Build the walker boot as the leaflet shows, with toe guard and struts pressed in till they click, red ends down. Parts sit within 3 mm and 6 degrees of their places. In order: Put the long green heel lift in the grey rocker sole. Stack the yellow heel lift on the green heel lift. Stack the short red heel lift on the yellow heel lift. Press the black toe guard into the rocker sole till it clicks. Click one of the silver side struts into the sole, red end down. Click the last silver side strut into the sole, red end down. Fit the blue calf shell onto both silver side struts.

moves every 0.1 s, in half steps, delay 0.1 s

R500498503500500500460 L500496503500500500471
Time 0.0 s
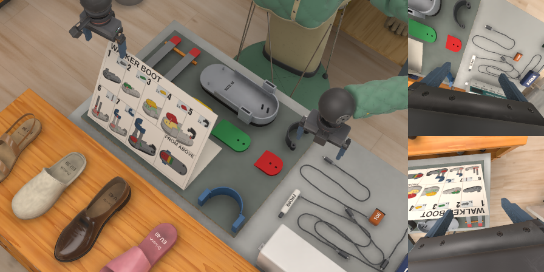C561 R438839515500600500415500552110e424801640 L589852440500600500585500448110e706814485

R503494506500500500460 L497498506
R504488510500500500460 L490502510
R516484527500500500460 L476516521500508500500
R530484550500500500463 L456532535500520500500
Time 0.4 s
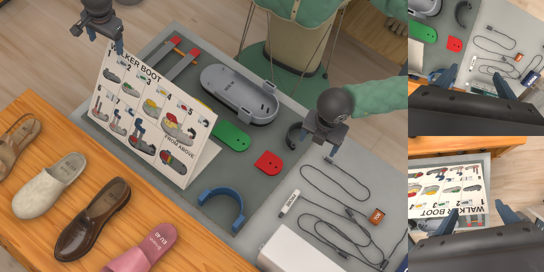C561 R439838516500600500415500552074e424801641 L587853441500600500585500447081e705814485

R542500568e491506540 L445544544500536500500
R551524576e487514549 L442550547500552500500e451510476
R552550575e484526547 L442550547500562500500e448512476
R549566569e483534540 L441550542500564500500e445516476
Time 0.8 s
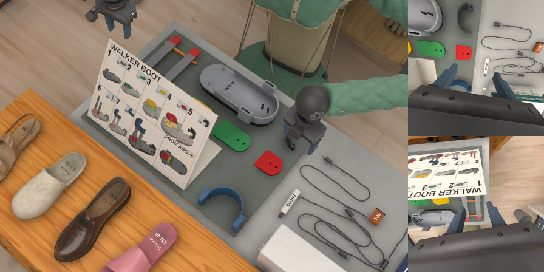C561 R449841530499600500415500552048e422802652 L575863450500600500564500423081e699816482

R545576559e484536533 L441552542500564500500e443520474
R541580552e486536525 L442552541500564500500e443522474
R540584548504502496500e487536516 L445550541500564500500e442522476
R538588547510504493500e489536503 L443550542501564501500e438522477
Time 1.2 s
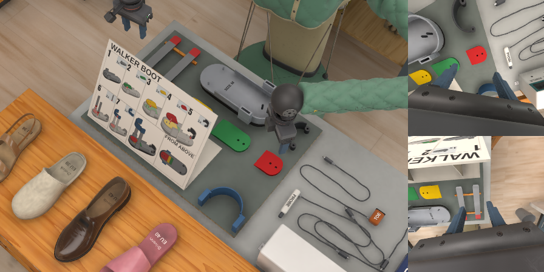C561 R458858543500600500415500552048e418809662 L562875459501600500520500402081e689819477

R537592545518508487500e490536490 L442550541500566503500e435524477
R535592541525510483500e490534476 L441550540499566501500e434526479
R532592538530512479500e492536469 L443550540500564500500e431528479
R530590533528512477500e492538466 L441550540500562500500e428528482
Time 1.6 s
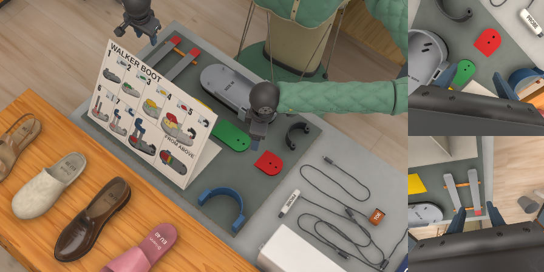C561 R465879552510598515418500557048e416817663 L549887467500600500471500404081e677823473

R525582525525512480500e492538466 L449548540500552500500e434530484
R520572520521510484500e493536465 L458546542501542501500e442528487
R514558511514506489500e494528472 L470542538500528503500
R508538503506502494500 L483534528499514501500
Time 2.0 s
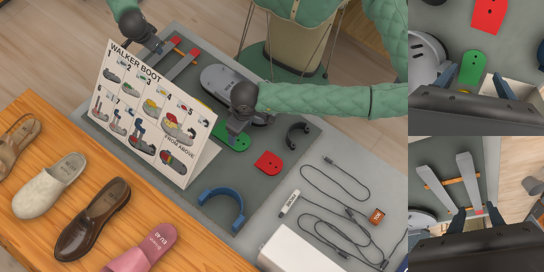C561 R469897557525592531423500564048e414824659 L537898476500600500438500421081e665828470

R503522500501502499500 L496520516500504500500
R501510499 L499508507
R500502500500500500500 L500502503
hold
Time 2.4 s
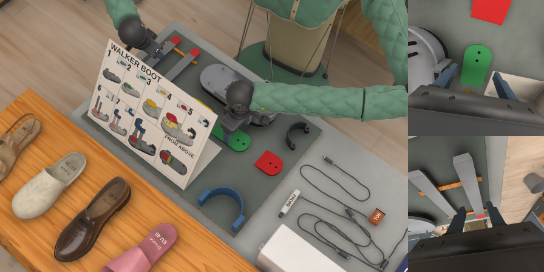C561 R470902557527591532424500565048e414827657 L536902479500600500436500424081e661830469

hold
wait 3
R504494501 L506496500
R506494500 L507494501
hold
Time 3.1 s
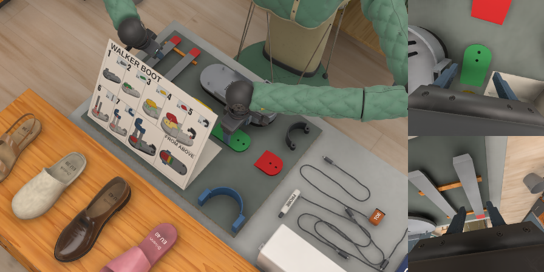C561 R470902557527591532423500564048e414827657 L536902479500600500436500423081e661830469

hold
hold
L503502500
L503506500
L503514500
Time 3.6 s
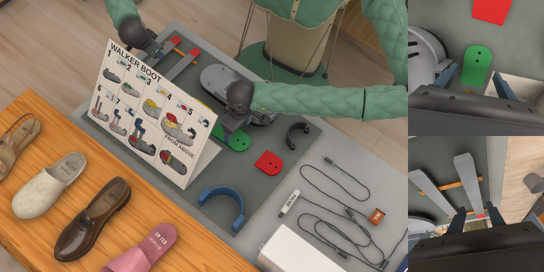C561 R470901557527591532423500564048e414827657 L536902479500600500436500423081e661831469

L503520500
L503522500
L503520500
L503520500
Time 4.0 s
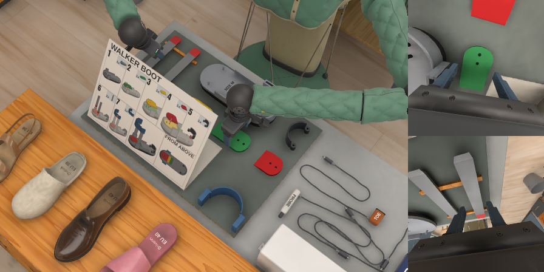C561 R470901557527591532423500564048e414827657 L536907479500600500436500423081e661833469

R503496503 L501522501e489512497
L501518501
L501512501
L504506501
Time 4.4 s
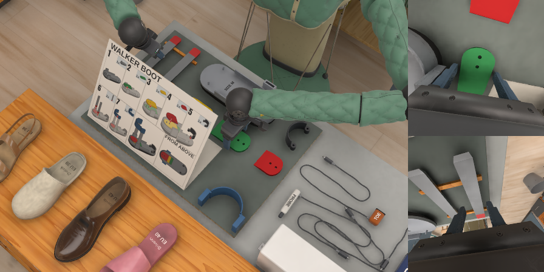C561 R470901557527591532423500564048e414827657 L536912479500600500436500423081e661834468

hold
L503498500
L503498500
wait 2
L501498501499500501479
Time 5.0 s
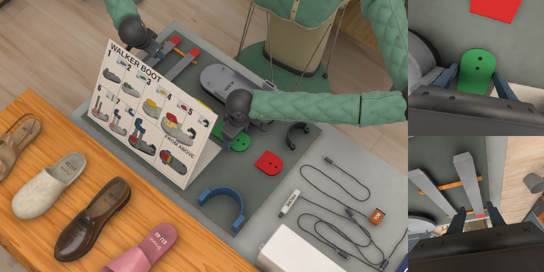C561 R470901557527591532423500564048e414827657 L536913479500600500436500423081e661835468

hold
hold
hold
L503496500
L503490497
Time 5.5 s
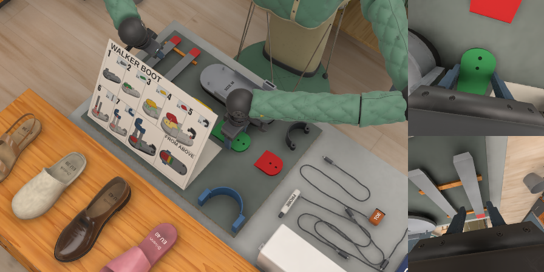C561 R470901557527591532423500564048e414827657 L536913479500600499436499423069e661835468

L503480492
L507458479
L511436469
R503496500 L520414475e510466507
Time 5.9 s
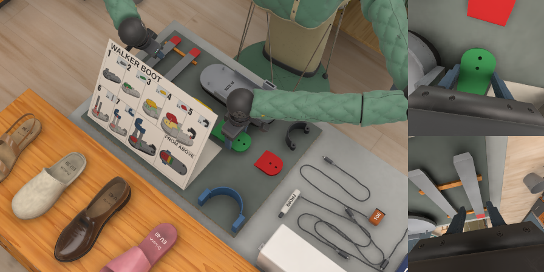C561 R470901557527591532423500564048e414827657 L537909476500600499436499423069e662834469

L528402489e520462509
L541408521e530466510
L549428555501500499500e535474510
L551452579e533480510
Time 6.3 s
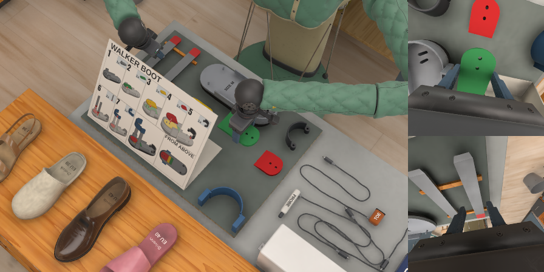C561 R470901557527591532423500564048e414827657 L542890475500600499436499423069e669825471

L549476592e527492507
L545496596e518498504
L540514593e511506500
L530532575e504516496
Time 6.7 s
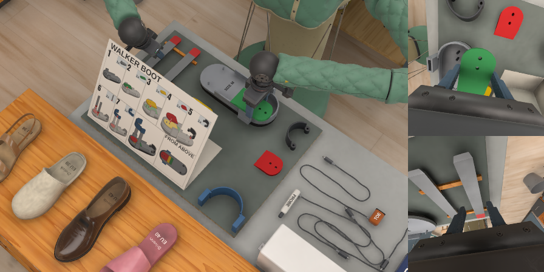C561 R470901557527591532423500564048e414827657 L552884493500600499436499423069e677821473

L521546552e499526493
L513544527e493524493
L506534511
L503518503
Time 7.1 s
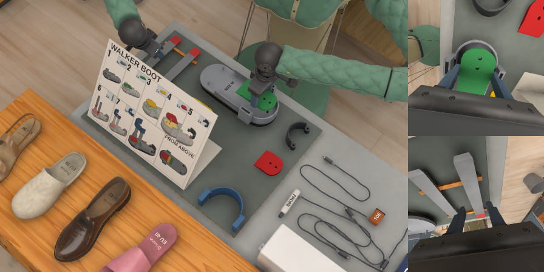C561 R470901557527591532423500564048e414827657 L557892505500600500436500423069e678825473

L501508501
hold
hold
L503498500
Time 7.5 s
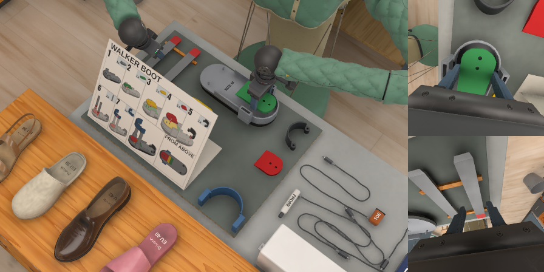C561 R470901557527591532423500564048e414827657 L557895505500600500436500423069e678826472

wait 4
L503502500
L503508500
L501514501499502501500
L501518501
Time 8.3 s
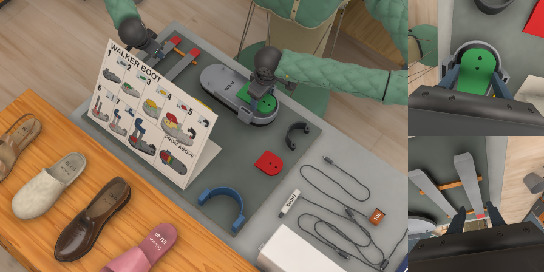C561 R470901557527591532423500564048e414827657 L557897505500600500436500423069e678827472

L503520500
L503518500
L503518500
L503518500
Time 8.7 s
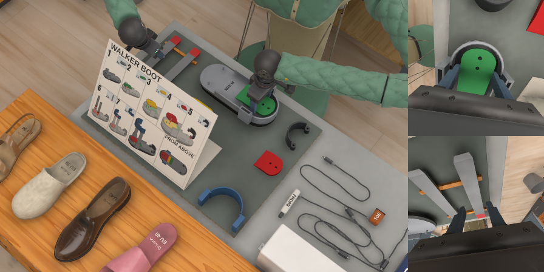C561 R470901557527591532423500564048e414827657 L557901505500600499435499424069e677829472

L503516500
L503510500
L503504500
hold
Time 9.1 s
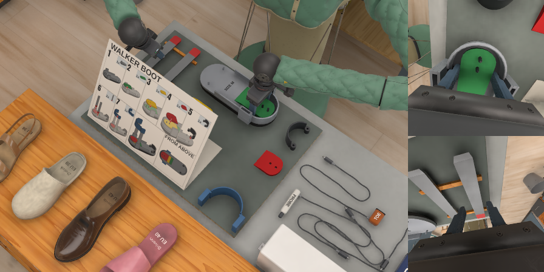C561 R470901557527591532423500564048e414827657 L557905505500600499435500424069e677831471

hold
L503498500
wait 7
L503498500500500500510
L503498500500500500509
hold
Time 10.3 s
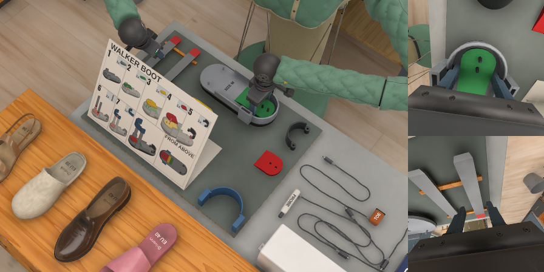C561 R470901557527591532423500564048e414827657 L557905505500600500435500424078e677831471

hold
L503496503
L503488503
L501474501
L499448504
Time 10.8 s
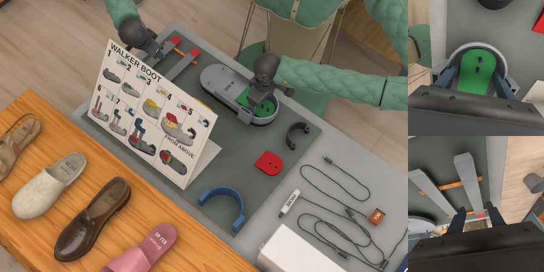C561 R470901557527591532423500564048e414827657 L557904505500600500435500424078e677831471

L490426507500500500503
L463422511e455462500
L434436513e422462496
L407470508e395480491
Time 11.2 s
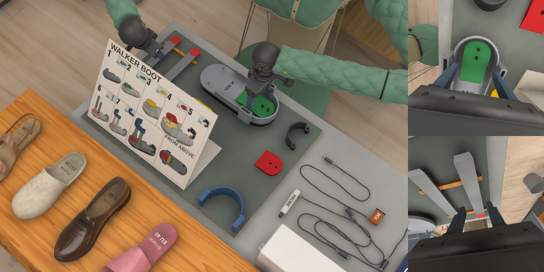C561 R470901557527591532423500564048e414827657 L553891506500600500435500424081e674824472

L391500501e383500490
L390516494e383512493
L391518493e384514497
L393520494e385516501
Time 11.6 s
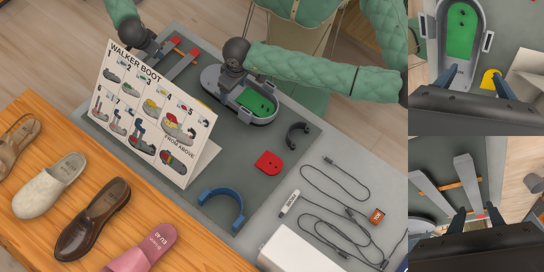C561 R470902557527591532423500564048e414827656 L530889506501600500435500424081e651821471

L401524497e394522504
L421534500e412526506
L443542503
L469540503
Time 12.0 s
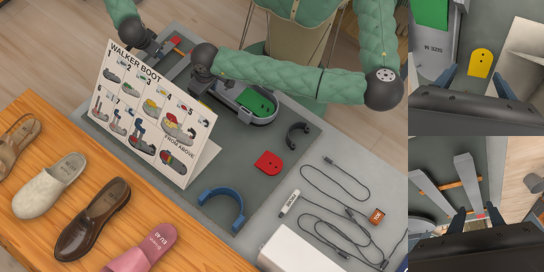C561 R470901557527591532423500564048e414827656 L509895505501600500435500424081e630824471

L489532503
L500518500
L503508500
hold
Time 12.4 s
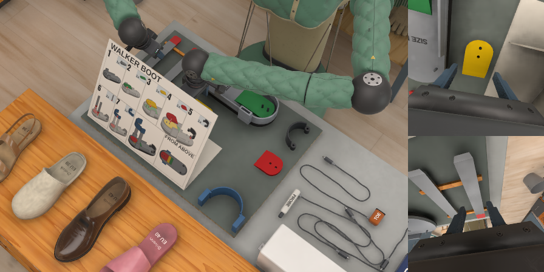C561 R470901557527591532423500564048e414827656 L504902506500600500435500424081e625828471

hold
hold
hold
L503504503
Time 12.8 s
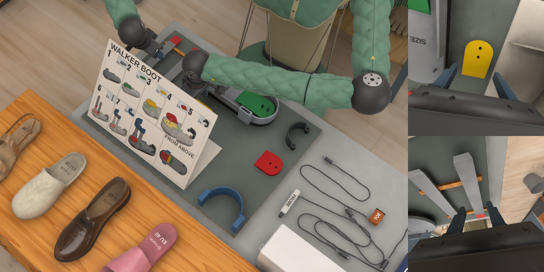C561 R470901557527591532423500564048e414827657 L504903506500600500435500424081e624828471

L503514503
L503528500501498501500
L503536500
L503536500e487524499
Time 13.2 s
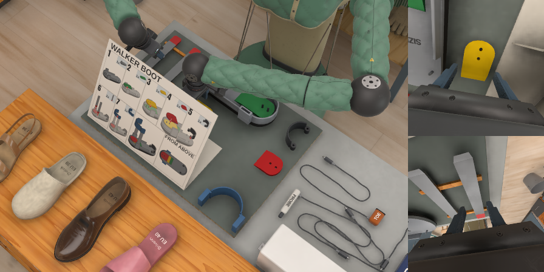C561 R470901557527591532423500564048e414827656 L504907506500600500436500423081e624831471

L501526501
L501512501
L504506501
hold
